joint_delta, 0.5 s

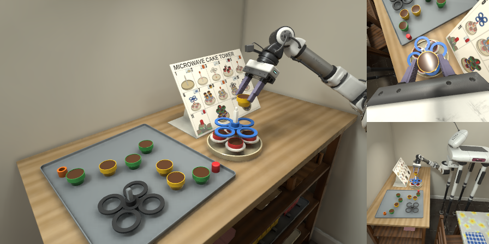R joints 76 70 -61 121 -71 93 -32, 638 -36 182, 13 61 -79, 98 -21 0, 51. Torso joints 632. Base. Camera 179 615 482, 69 -56 -46, -65 -76 -4

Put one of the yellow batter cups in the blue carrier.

R534453454514459498458496 B500500500
